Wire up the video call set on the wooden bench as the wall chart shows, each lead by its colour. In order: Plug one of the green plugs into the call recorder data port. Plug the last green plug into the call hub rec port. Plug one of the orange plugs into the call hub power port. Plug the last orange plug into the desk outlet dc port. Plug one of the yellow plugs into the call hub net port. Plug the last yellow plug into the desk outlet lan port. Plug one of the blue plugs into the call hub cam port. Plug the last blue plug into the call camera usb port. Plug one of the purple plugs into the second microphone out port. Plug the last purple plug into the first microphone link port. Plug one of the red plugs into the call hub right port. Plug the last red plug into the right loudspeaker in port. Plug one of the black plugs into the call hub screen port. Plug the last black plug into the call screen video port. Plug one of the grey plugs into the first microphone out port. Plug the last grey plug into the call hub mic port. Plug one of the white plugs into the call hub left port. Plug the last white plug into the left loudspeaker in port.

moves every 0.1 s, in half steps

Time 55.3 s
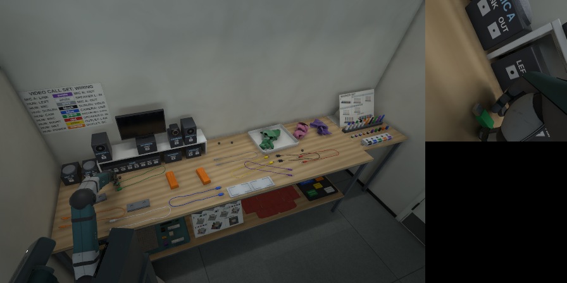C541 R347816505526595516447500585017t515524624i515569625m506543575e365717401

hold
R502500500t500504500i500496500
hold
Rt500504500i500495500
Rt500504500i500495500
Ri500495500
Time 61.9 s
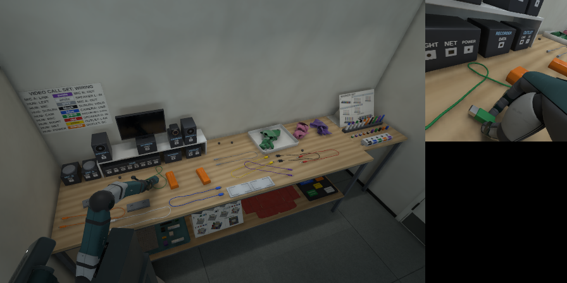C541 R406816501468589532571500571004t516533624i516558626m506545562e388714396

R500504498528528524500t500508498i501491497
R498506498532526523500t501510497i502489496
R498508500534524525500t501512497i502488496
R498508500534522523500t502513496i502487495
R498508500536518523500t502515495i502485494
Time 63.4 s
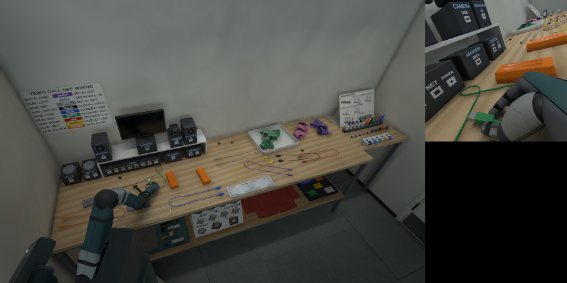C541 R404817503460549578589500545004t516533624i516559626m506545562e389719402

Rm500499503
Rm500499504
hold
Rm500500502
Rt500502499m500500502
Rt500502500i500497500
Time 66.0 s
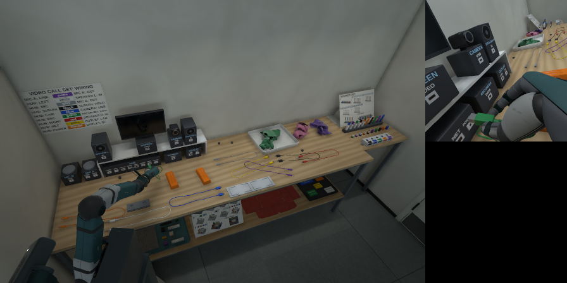C541 R409778507462549579590501543004t516533624i516558626m507545563e385705382

R558426546500508500500
R567454553500508500500t501510497i502489496
R569476554500508500500t501512496i502488495
R571502554500508500500t501514496i502486495
R573520556502508500500t502516495i503485494
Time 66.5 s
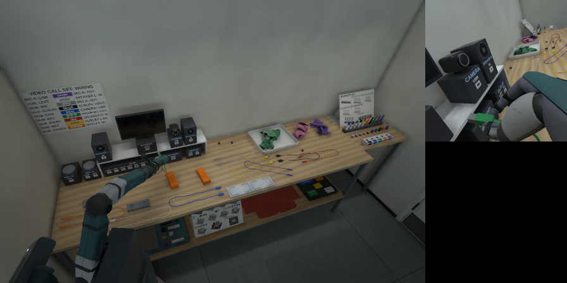C541 R426767521467549581593501537003t516533624i516558626m507545563e390710389

R571546554502508500500t502517495i503483494
R566568549502506500500
R552582537502506500500
R538588525i503483493
R527590518
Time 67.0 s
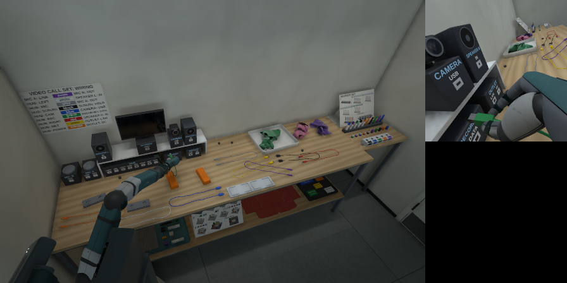C541 R440784532471549583595501532003t516534624i516558626m507545563e398724404

R521592519t501514495i502485494
R516598528500500500500t501509497i500491497m500500499
R510594537t501507498i500493498
R499568545500498500500t501509497i501492497
R491538546500496500500t501510497i502490497
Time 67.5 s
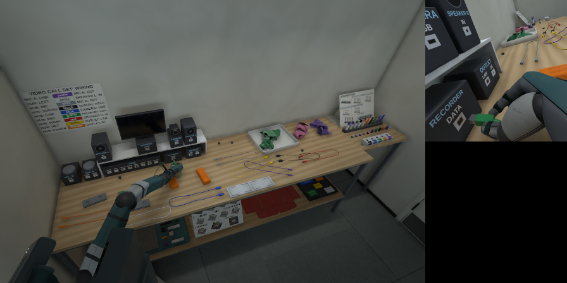C541 R443807541471549582595501532004t516533624i516558626m507545562e403742415

R492514528t501512497i502488496
Rt501513496i502486495
Rt501512497i502488496
Rt501507498i501492498
hold
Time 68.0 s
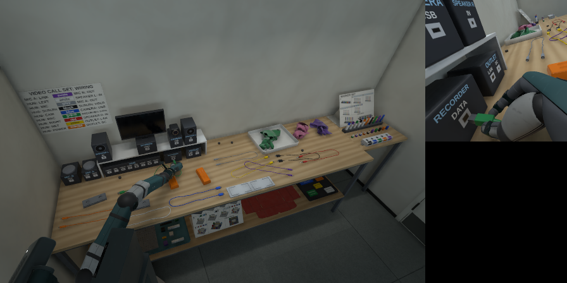C541 R442809545470549582594501534003t516533624i516558626m507545562e402746417

Ri501492497m500500501
R498498502499502504500
R499500504497502509500
R497500505496504511500
R497500505496504511500
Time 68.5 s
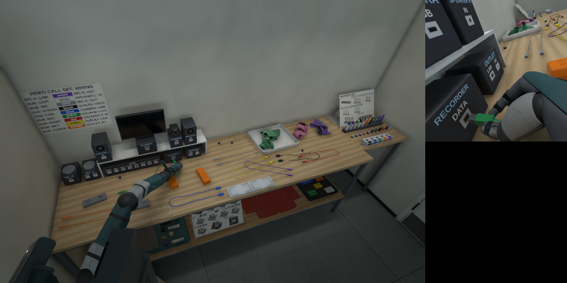C541 R442809545469549582594505532004t516533624i516558626m507545563e402747417

R497500507
R497500507
R497498507
R497498507500500500500
R497500507
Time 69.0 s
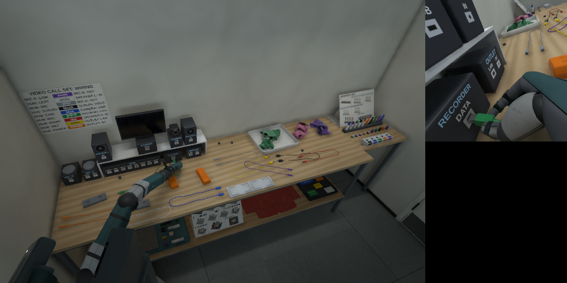C541 R441809547468549581594510531004t516533624i516558626m507545563e402748418

R499500506
R499498506
R497496507500498498500t501509497i502490497
R497494505t502511497i502488496
R497494505t502512496i502486495
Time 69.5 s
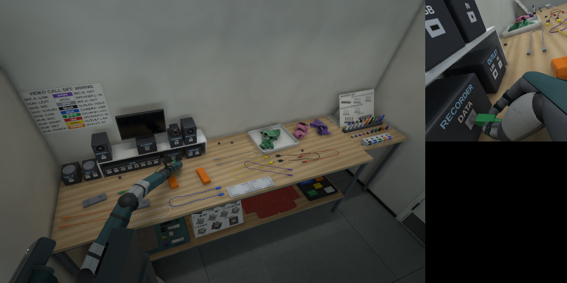C541 R441809548468549581594509532003t514534624i516559626m507545563e402749418

R497500505t503513496i503484495
R496504503t503515495i503483494
Ri503482493
hold
hold
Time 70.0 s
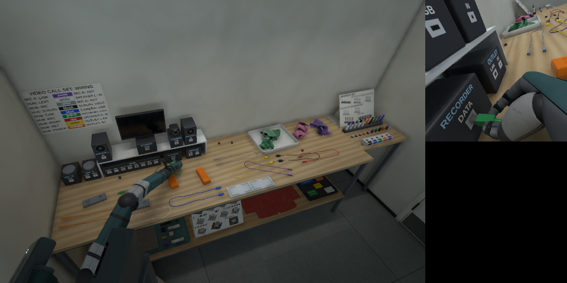C541 R441809548468549581594509532002t514534624i516558626m507545563e402749418

hold
R498502502
R498502500
R498500500
R496496501
R496500501500500502500
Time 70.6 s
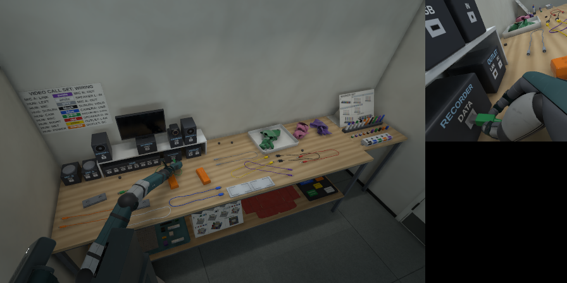C541 R441809548468549581594509532003t515534624i516558626m507545563e402749418

R496504503
R499506504
R501504504
R503500504
R503496504
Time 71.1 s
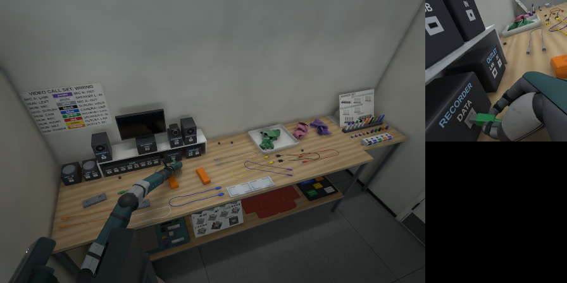C541 R441809548468549581594510532002t514534624i516558626m507545563e402749419

R498494502t504516495
hold
R496500503
hold
R497502505
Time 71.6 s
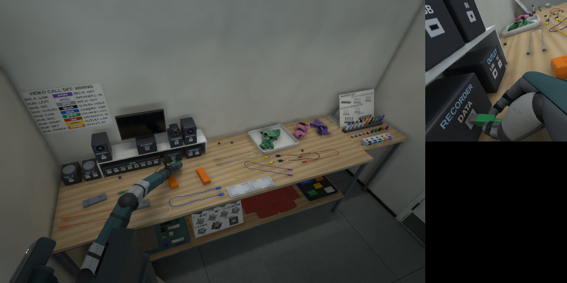C541 R441809548468549581594510532002t514534624i516558626m507545563e402749419

R497502507
hold
hold
hold
R497496505t506524491i505475489
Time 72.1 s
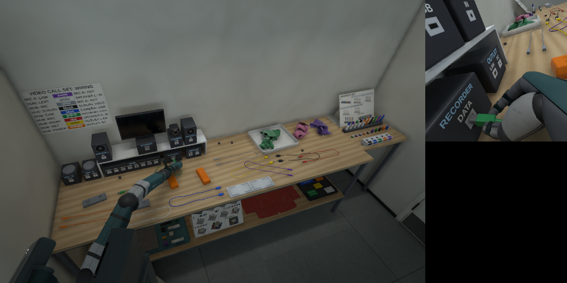C541 R441809548468549581594510532002t514534624i516558626m507545563e402750419

R494494503t507530486i507469484
R494492503t507531486i507468484
R495494505i507468483
R495496509
R494496511
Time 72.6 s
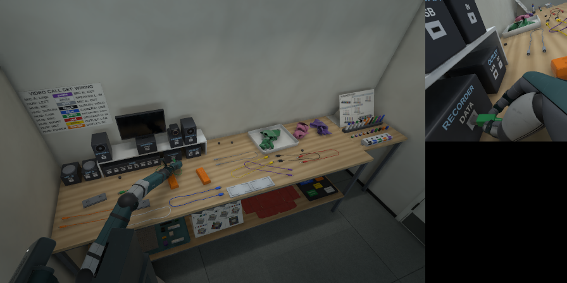C541 R440808548468549581594510532001t514535623i516558626m507545563e402749418

R492498515
R489498518502498498500
R489498522t506529486i507467482
R487498524502498500500
R485498522
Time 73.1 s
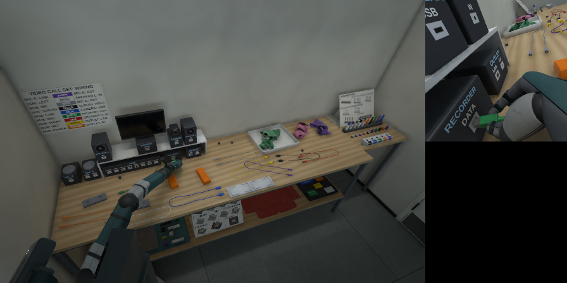C541 R441808550467549581594509532000t508538622i516559626m507545563e402751419

hold
Rt512525489i507465482
hold
hold
hold
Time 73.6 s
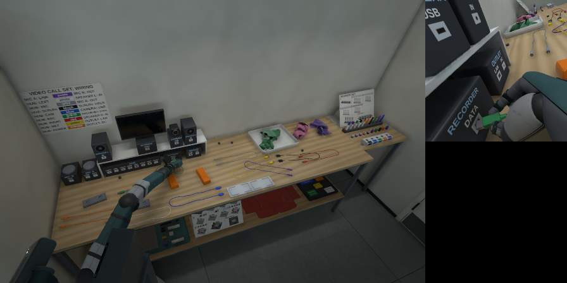C541 R440807550467549581594509532000t505541620i516560626m507545563e402751420

R481506511500498500500
R479508509
R479508509
hold
hold
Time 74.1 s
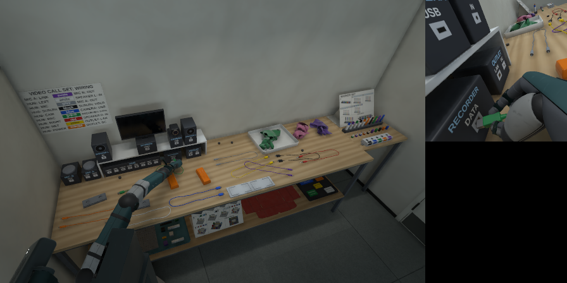C541 R440807550467549581594509532000t505541620i516561626m507545563e402751419

R481504511
R481502511
R482500513
R484498513
R486500514
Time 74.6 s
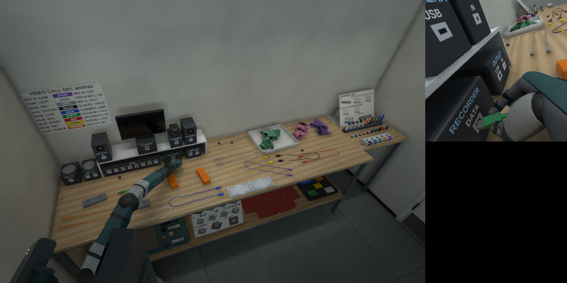C541 R440807550467549581594510532000t504542620i516560626m507545563e402751419

R488502514
R488506514
R488508512
R488510512
R488510512
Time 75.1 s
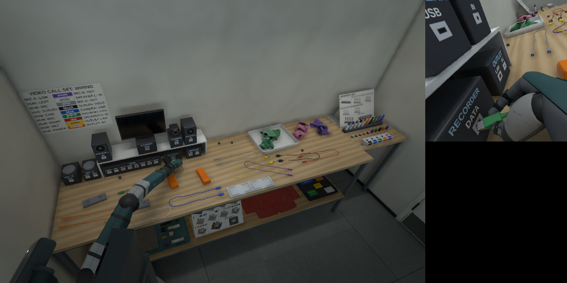C541 R440807551467549581594509532000t503542619i516560626m507545563e402752420

R485510510
R483510511
R481510509
R479508509
R477504510
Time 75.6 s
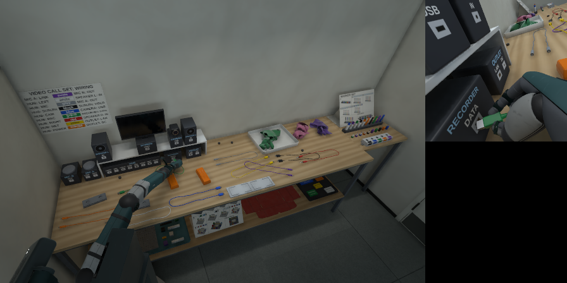C541 R440808551467549581594509532000t503542619i516560626m507545563e402752420

R477504510
R479504509
hold
hold
hold
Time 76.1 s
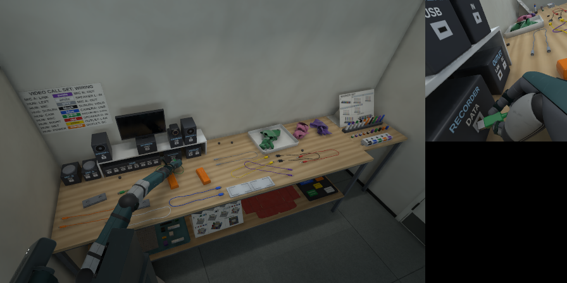C541 R440807551467549581594509533000t502543619i516560626m507545563e402751420

hold
hold
R481506511500498500500
hold
hold
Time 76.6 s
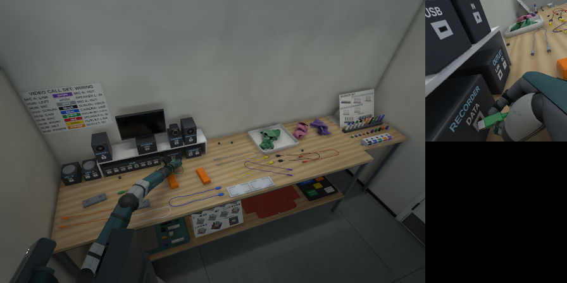C541 R440807551467549581594509533000t502543619i516560626m507545563e402751420

hold
hold
hold
hold
hold
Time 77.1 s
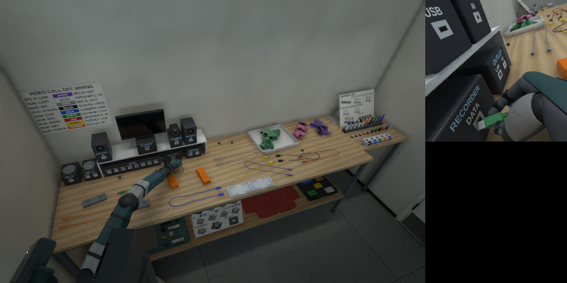C541 R439807551467549581594509533000t502543619i516560626m507545563e402751420

hold
hold
hold
hold
hold
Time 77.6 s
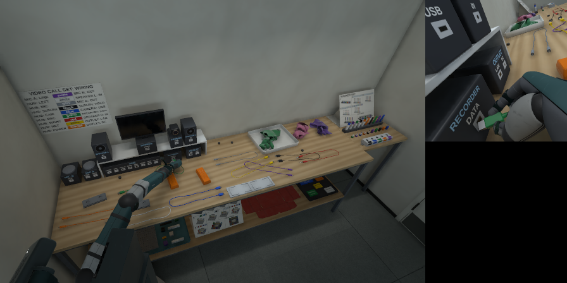C541 R439808551467549581594509533000t501543619i516559626m507545563e402751420

R488506502t516520493i506466483m500500499
R491504491500500500500t516516495i505470486
R494504485t515515496i504472488
R499502482t516516496i504476490
R508500485500502500500t516511498i502485494
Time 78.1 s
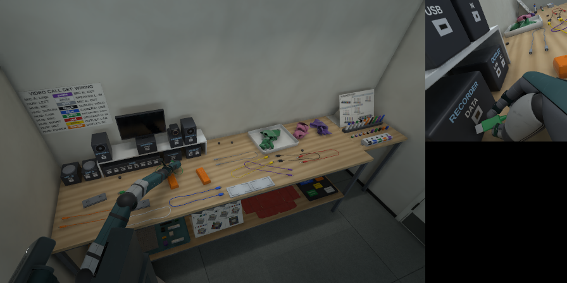C541 R438808548467549581594509533000t500538621i517554625m507545562e401748418

R505498493t515506500i500491497
hold
Rt512509499i500491497
hold
R498500500t505511498
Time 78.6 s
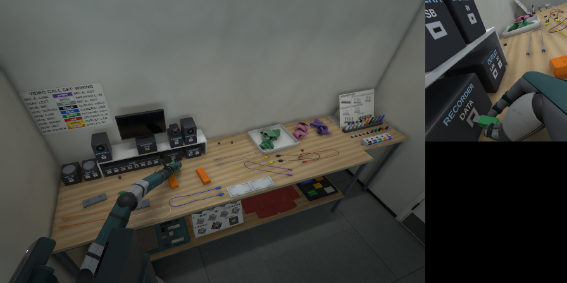C541 R440808547468549581594509532004t510532624i516557626m507545562e402747418

R494500501
R494500501t503512497
R496500501500500500500t502512497
hold
R500500500
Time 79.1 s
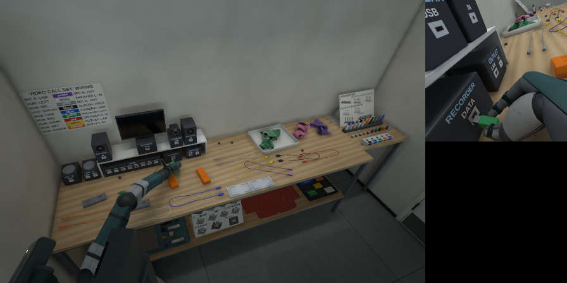C541 R439808547467549581594510532004t509532624i516557626m507545562e401747418

hold
hold
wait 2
R502496498
R506480483
R509460466500502500500
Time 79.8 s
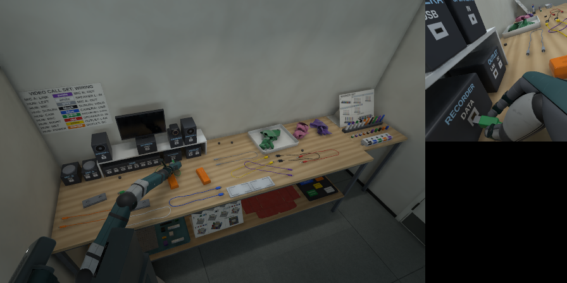C541 R439807546468549581594509532004t508532624i516556626m507545562e401745417

R504432461500502498500
R494414462
R484408460497498496500t503513497i502487496
R475416453497496494500t503514496i503486495
R462438439495494495500t503516496i503484494
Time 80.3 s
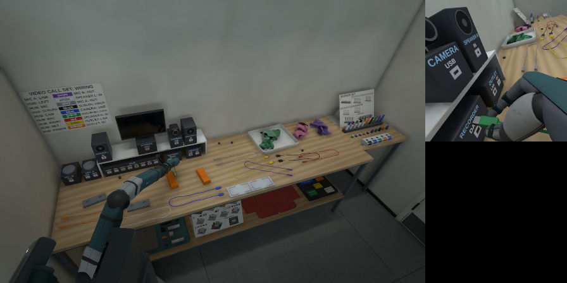C541 R437786534469550581594507532003t507533624i516556626m507545562e398726405

R452460424495494495500t504517495i503482493
R445480417495494495500t505518495i502482493
R445494415497492492500t507518494i502482492
R445510417497492492500t509518495
R445524419495492495500
